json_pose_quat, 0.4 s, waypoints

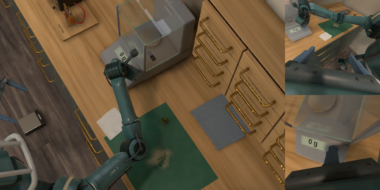R 661 -286 975, 52 -16 -84, -29 -96 0, 0. L 341 48 1147, 5 -81 -59, -99 2 -12, 110. Camera -175 -531 2667, 39 9 -91, 23 -97 0
{"right": {"position": [0.661, -0.286, 0.975], "rotation": [0.043, 0.950, -0.139, 0.278], "gripper": 0.000}, "left": {"position": [0.341, 0.048, 1.147], "rotation": [0.284, 0.603, -0.657, 0.353], "gripper": 0.110}}

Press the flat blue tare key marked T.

{"right": {"position": [0.620, -0.270, 1.038], "rotation": [0.042, 0.950, -0.139, 0.277], "gripper": 0.031}, "left": {"position": [0.342, 0.048, 1.147]}}
